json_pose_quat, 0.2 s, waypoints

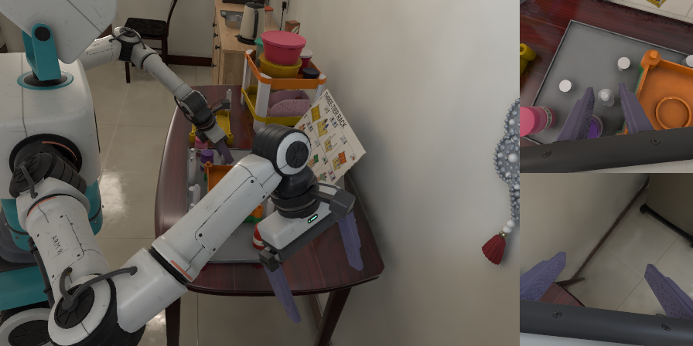R 427 -546 1110, 33 -26 -91, -94 -22 -27, 128. L 567 209 849, 49 9 -87, 18 -98 0, 39. Base. Camera 94 -864 1626, 41 71 -58, 90 -42 12
{"right": {"position": [0.427, -0.546, 1.110], "rotation": [0.003, -0.752, 0.623, -0.216], "gripper": 0.128}, "left": {"position": [0.567, 0.209, 0.849], "rotation": [0.023, -0.962, -0.087, -0.256], "gripper": 0.039}, "base": [0.000, 0.000, 0.000]}

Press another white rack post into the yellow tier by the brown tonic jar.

{"right": {"position": [0.427, -0.546, 1.109]}, "left": {"position": [0.567, 0.209, 0.843], "rotation": [0.022, -0.962, -0.086, -0.257]}}
